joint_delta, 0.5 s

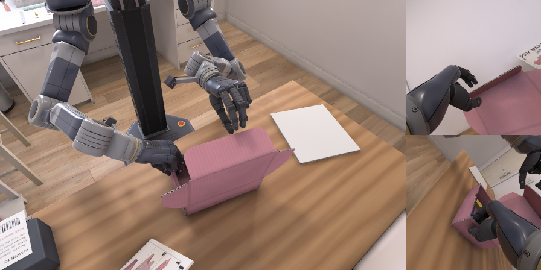R joints 34 63 -54 70 88 -77 -69, 589 -113 60, 26 16 -95, 3 98 18, 3, tips 14 38 124, 19 56 125, 1 56 125, -10 43 56, -22 42 51. L joints 13 50 -53 97 -29 -56 58, 653 31 242, 86 -6 -50, -50 0 -87, 34, tips 15 -22 125, 24 -71 125, 6 -71 125, -10 -40 66, -21 -39 60. Torso joints 458. Base. Camera 930 -203 639, -55 31 -77, 46 89 2

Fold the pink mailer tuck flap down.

R501499501501500501500501t500498500i501501500m500501500r500499500l501499501 L502485496540497474484494t500497499i500502500m500502500r500500500l500500500 B500500500
